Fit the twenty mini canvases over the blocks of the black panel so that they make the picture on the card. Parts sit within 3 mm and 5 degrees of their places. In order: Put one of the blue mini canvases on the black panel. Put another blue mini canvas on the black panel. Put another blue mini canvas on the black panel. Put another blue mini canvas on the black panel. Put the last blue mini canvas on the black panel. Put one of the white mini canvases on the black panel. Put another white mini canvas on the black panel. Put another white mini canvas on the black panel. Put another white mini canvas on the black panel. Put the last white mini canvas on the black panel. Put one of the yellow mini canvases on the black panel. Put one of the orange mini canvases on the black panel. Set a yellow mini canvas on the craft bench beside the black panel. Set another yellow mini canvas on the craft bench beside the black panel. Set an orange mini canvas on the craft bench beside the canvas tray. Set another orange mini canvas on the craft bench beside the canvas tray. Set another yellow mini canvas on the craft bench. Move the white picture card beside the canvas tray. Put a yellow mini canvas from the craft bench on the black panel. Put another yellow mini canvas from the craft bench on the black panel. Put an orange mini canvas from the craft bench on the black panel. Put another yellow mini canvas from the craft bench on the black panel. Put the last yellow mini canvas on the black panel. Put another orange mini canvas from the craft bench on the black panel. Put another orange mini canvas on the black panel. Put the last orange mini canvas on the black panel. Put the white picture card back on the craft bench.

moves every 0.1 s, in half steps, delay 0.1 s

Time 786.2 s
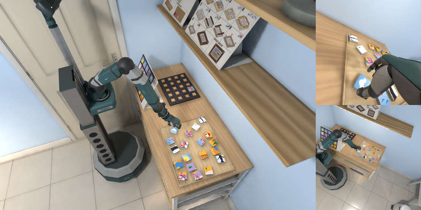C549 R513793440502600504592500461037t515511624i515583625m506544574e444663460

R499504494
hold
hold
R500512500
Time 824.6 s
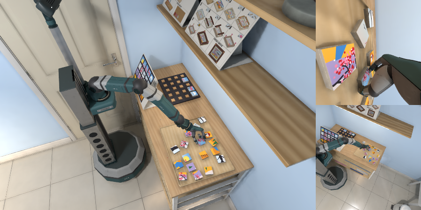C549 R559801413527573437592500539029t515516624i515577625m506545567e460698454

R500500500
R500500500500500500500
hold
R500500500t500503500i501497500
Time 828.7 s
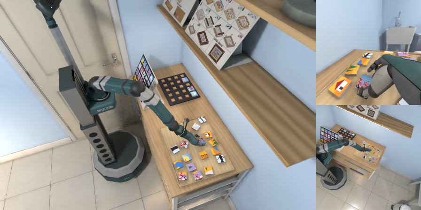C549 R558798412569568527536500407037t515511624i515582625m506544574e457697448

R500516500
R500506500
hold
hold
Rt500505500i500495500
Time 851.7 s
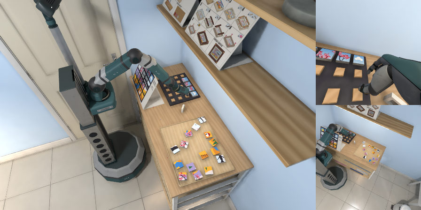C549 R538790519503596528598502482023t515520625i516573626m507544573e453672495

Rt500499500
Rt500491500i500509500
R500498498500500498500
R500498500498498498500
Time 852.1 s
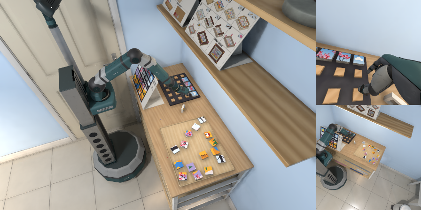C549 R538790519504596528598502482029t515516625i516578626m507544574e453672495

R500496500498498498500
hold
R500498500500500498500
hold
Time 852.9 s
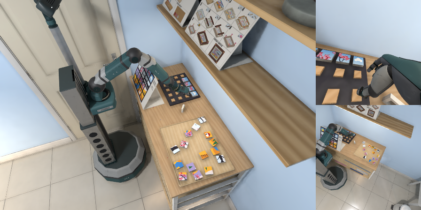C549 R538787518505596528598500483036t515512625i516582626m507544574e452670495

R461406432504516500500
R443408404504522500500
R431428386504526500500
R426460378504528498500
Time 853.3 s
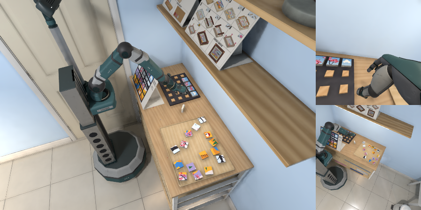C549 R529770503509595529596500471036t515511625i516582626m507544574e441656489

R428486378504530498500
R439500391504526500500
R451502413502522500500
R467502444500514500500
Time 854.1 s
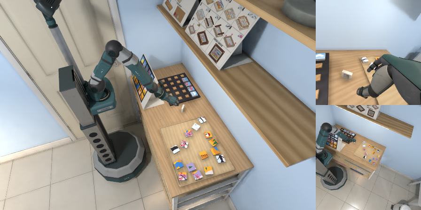C549 R513767476517594530586500449036t515512625i516582626m507544574e429645477

hold
R506506505500498500500t500508500i499495500
R515514510498496500500t500514500i499489500
R528528519498492502500t500514500
R542536526496490502500t500503499i500494499
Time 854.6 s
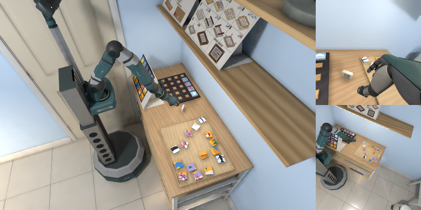C549 R514768476517594529587500450028t515517625i515578626m507544574e430647477

R547542531496488502500t500505499i501493499m500500499
R549544533496486502500t500503500m500500501
R551546533494486501500t500503500i500496500m499500500
R551544531496488502500t500504499i500496499m500500497
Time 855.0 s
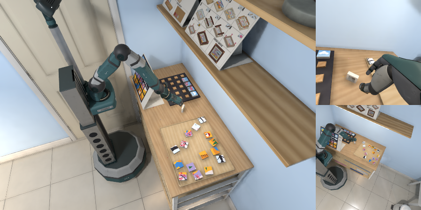C549 R523776482513595528591500458016t515525624i516569625m507544573e440654479

R543540529496490502500t500501500i500499500m499500500
R534532524496492500500t500504499i500496499m500500499
R522518516498494500500t500499500i500501500m500500502
R511508507t500504499i500497499m500500499
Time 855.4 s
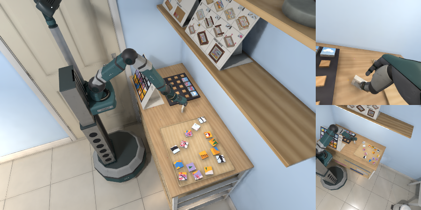C549 R532785488509596526594501465011t515528624i516566625m506543573e448663481

Rt500498501i500502501m500500502
Rm500500501
Ri499502501
hold
R500500500
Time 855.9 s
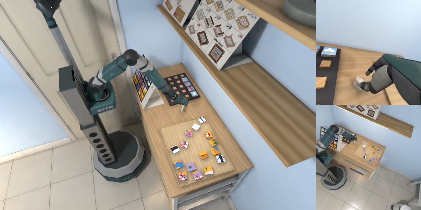C549 R533786489509596525594500466013t515527625i515567625m506543574e449665482

R500506500
R500514500
R500526500
R500534500
R500532500
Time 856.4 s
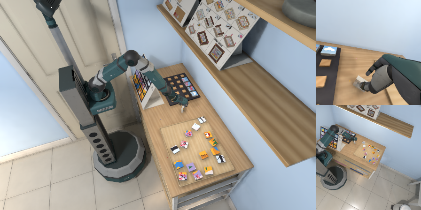C549 R534789489509596525594500466013t515527625i515567625m506543574e451666482

R498522500
R490512503
R483506504
R481502506
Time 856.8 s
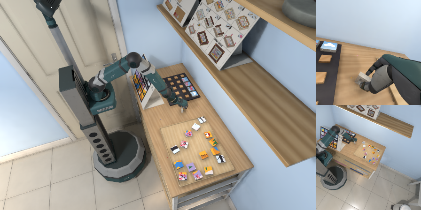C549 R533794489509596526594500466013t515527625i515567625m506543574e453670482

R483502506500500498500t500494500i500505500
R485504505t500482500i500517500
R492506503t500482500i500517500
R496508504i500513500
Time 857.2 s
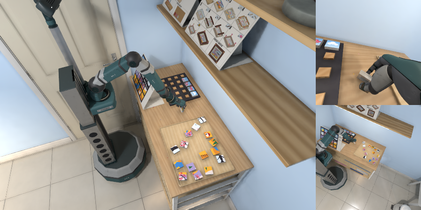C549 R529794490510596526594500466021t515522625i515572626m506543574e452669482

R496510504
R496510502500500500500
R496510502
R496512502
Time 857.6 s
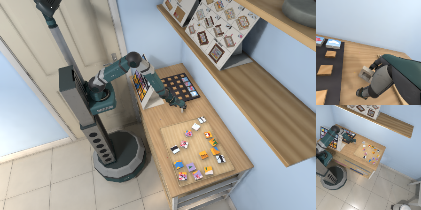C549 R528796491509596526594500466040t515509625i515585626m506543574e453670483

R496512502
R496512502
R494516501
R494520503
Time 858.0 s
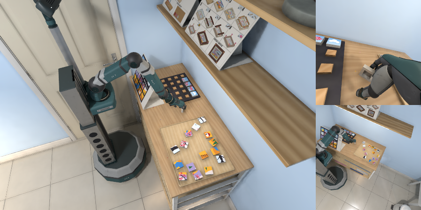C549 R528797491510596526594499467041t515509625i515585626m506543574e453670483

R491524505
R491528507
R491532509
R491532511503502506500
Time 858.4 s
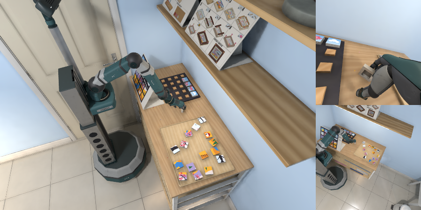C549 R528798490512596525594497467041t515509625i515585626m506544574e453671482

Rm501500501
hold
hold
hold
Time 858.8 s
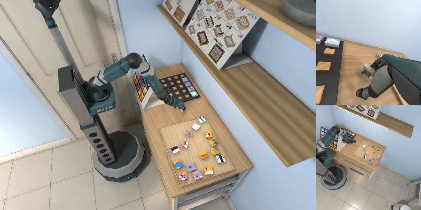C549 R527798489513596525594496467041t515508625i515585626m506544574e454671482

Rm500499502
hold
R494526519
R494516519
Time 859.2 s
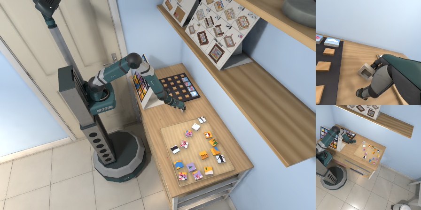C549 R527798489513596525594496467041t515508625i515585626m506543574e453671482

R494500519
R494486518
R497478514
R499478508m500500499
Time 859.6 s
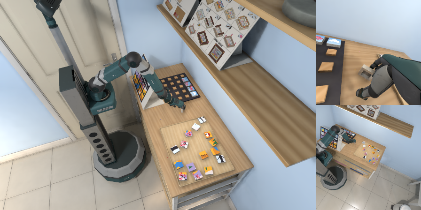C549 R526796490510596526594499466041t515508625i515585626m506543576e452669482

R499488506
hold
hold
hold
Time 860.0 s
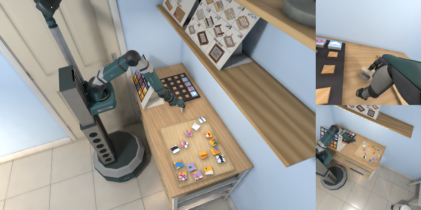C549 R526794491510596527594500466041t515508625i515585626m506543575e451667483

R502500498t500504500i500495500
R504500498t500511500i500489500
R506500499i500489500
R506500499t500510500i500488500
R506500497t500509500i500494500
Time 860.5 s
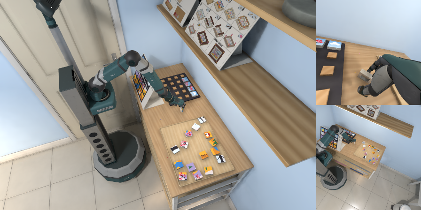C549 R527793491510596526594500466027t515517625i515575626m506543575e451667483

R508500497t500502500i500494500
R508502497t500503500m500501500
R508502497t500502499i500495499m500501499
R506500497t500506499i501494499m500500497
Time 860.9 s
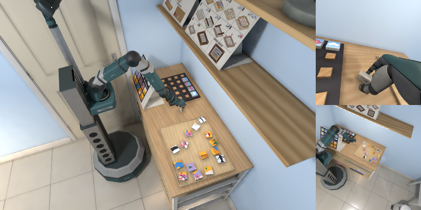C549 R529794490510596526594500466018t515523625i515569626m506543574e451668483

R504500496t500502500i500500499m499500500
Ri500502500m500500501
hold
R498502502
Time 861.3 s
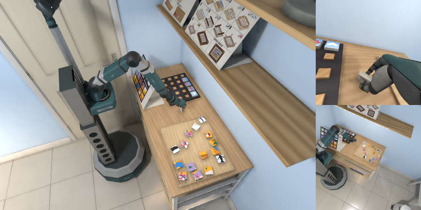C549 R530794490510596526594500466015t515525624i516567625m506543574e452668482

R494506503
R487508505
R485508505
R485508505
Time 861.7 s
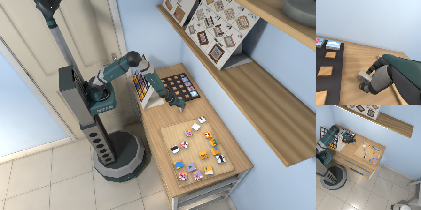C549 R528795491510596526594500466016t515525625i515568625m506544574e452668483

R485508505
R489508505
R494504503
hold
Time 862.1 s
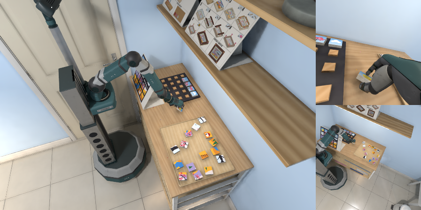C549 R526796491510596527594500466016t515525625i515568625m506544574e452668483

hold
R500500500
hold
Rt500494500i500507501
R500502500t500485500i500516501
R502504498i500515500
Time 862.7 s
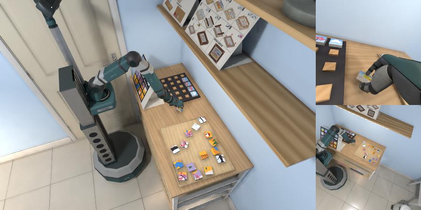C549 R525796492510596527594500466017t515524625i515569625m506544574e452668483

R504506498
R506508499
R506508499
R506508497
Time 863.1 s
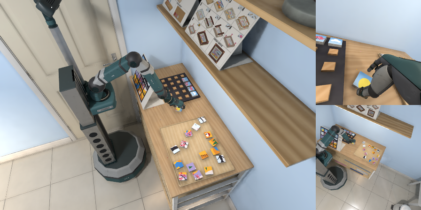C549 R526798491510596527594500466038t515511625i515584625m506544574e453670483

R506508497
R506508499
R504506498
R502504498
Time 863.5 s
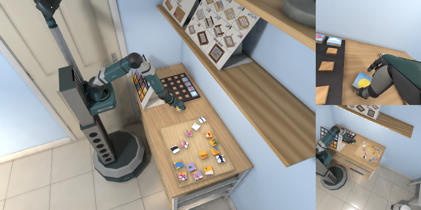C549 R527799491510596526594500466039t515510625i515584625m506544574e454671483

R500504500
R496506502
R490508503
R485508505
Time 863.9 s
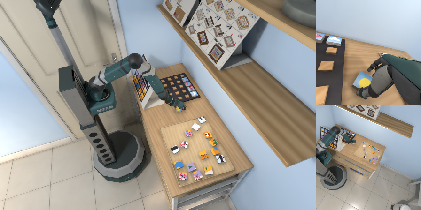C549 R527800491510596526594500466039t515510625i515584625m506544574e454672483

R487506505
R494504503
hold
R498502500
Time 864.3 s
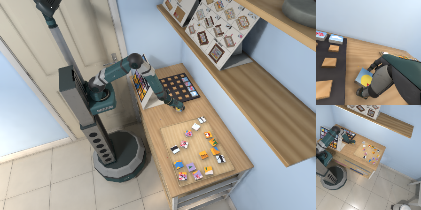C549 R525801492510596527594500466039t515510625i515584625m506544574e454672483

hold
hold
hold
Rt500506500i500494500
Ri500489500
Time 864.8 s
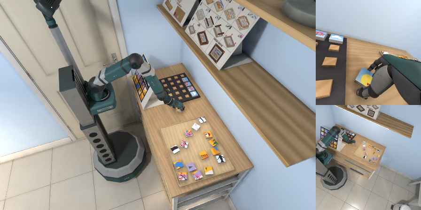C549 R525802492510596527594500466039t515510625i515584625m506544574e454672483

Ri500493500
Rt500504500i500495500
Rt500502500i500499500
Rt500505499i500496499m500500497
R500496500
R500480500t500505499i500494499m500500497
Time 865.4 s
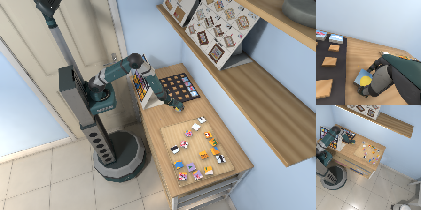C549 R525802492510596527594500466030t515515625i515577625m506544574e454672483

R500462500m500500497
R502446504m500500497
R507442513500498500500m500500497
R522460538500492502500
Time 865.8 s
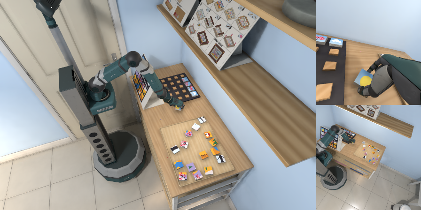C549 R525795492510596527594500466030t515515624i515576625m506544570e451667483

R535484568498484502500i501495500m500500498
R548498599498478504500
R550500622498474504500
R545498635498474502500
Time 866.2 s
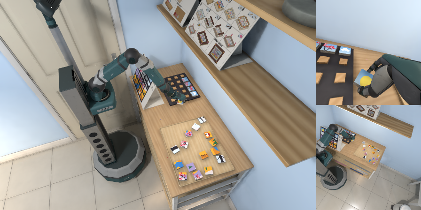C549 R531790504506596526597501476030t515515624i515576625m506544567e451667489

R534500640498472502500
R524500643496472502500
R516500644496472502500
R507498645498474500500
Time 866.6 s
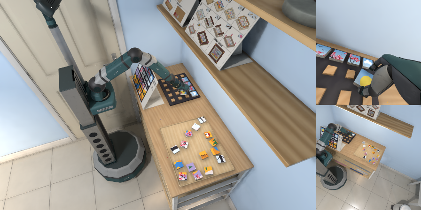C549 R539790532499597524600503495030t515515624i515576625m506544567e453674501

R503498647498474500500
R501500645496474502500
R501500645496474502500
R504502643498476500500
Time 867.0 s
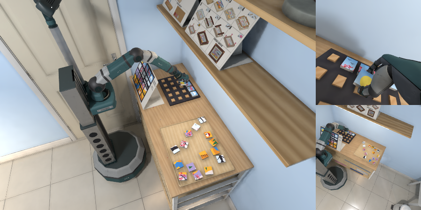C549 R540790561493598520599504514030t515515624i515576625m506544567e453683514

R504506637498478500500
R507516609498484500500
R506524577498488500500
R504520541
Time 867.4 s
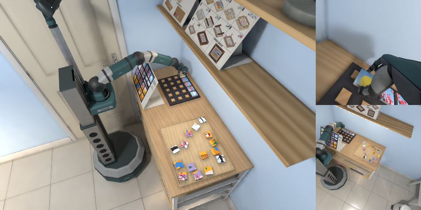C549 R541791587489598516596506529030t515515624i515576625m506544567e452699526

R502512516
hold
R500502500
hold
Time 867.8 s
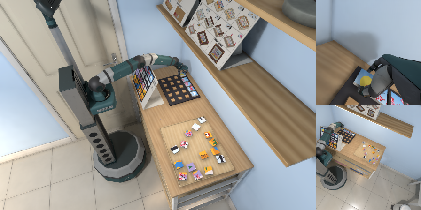C549 R541794593489598515595506531030t515515624i515576625m506544567e452707528

hold
R502504502502502500500
R504508502504504500500
R502510502504504500500
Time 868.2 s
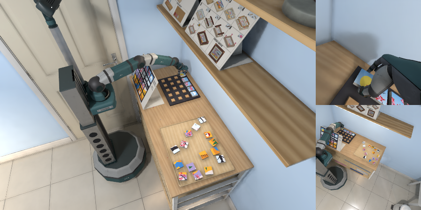C549 R542795593489598516595505531030t515515624i515576625m506544567e452708528

R500510500
R498508498
R498506496502500496500
R498506496
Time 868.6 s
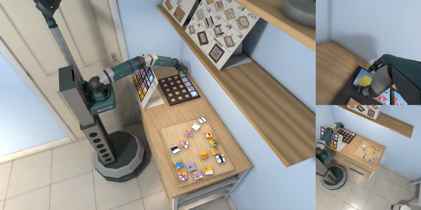C549 R542797593490598518596505529030t515515624i515576625m506544567e453709528

R498506496502500496500
R498506498502500496500
R500504498502500496500
hold
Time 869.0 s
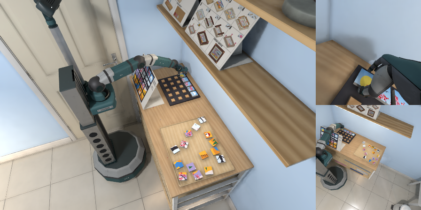C549 R542798593493598520596501529030t515515624i515577625m506544567e453707528

R500502500
hold
hold
R498498500t501504500i500496500
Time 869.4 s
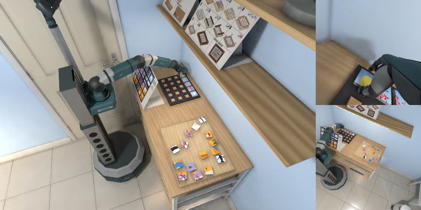C549 R542798592493598520596500529030t515515624i515576625m506544567e453707528

Rt500501500i500499500
Rt500499500i500501500
R500496500t500496500i500503500
R500484500t500495500i500503500
